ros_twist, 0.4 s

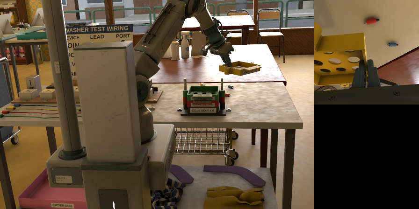R 706 -329 166, 38 -37 -85, 71 70 1, 3. Camera -1064 -281 560, 94 16 -31, 15 -99 -6

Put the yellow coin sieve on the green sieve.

twist: {linear: {x: -0.142, y: 0.146, z: 0.064}, angular: {x: -0.01, y: 0.00, z: -1.23}}
gripper: {position: 0.000}
